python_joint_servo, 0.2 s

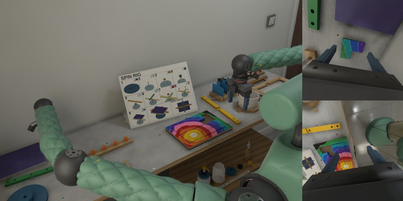R joints 141 72 -115 141 -63 93 -11, 447 -300 183, 0 0 -100, -98 21 0, 85. L joints 102 34 -109 53 -75 87 -86, 1026 411 54, 0 0 -100, 98 -21 0, 95. Torso joints 471. Base. Camera -146 741 889, 66 -56 -50, -67 -74 -7
right.servo_j([2.453, 1.248, -2.002, 2.461, -1.094, 1.626, -0.196])
right.gripper.move(0.085)
left.servo_j([1.784, 0.602, -1.896, 0.925, -1.308, 1.510, -1.495])
left.gripper.move(0.095)
torso.move(0.471)
base.move(0.000, 0.000, 0.000)

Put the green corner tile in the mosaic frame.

right.servo_j([2.453, 1.248, -2.002, 2.460, -1.093, 1.627, -0.196])
left.servo_j([1.775, 0.601, -1.903, 0.927, -1.307, 1.495, -1.494])
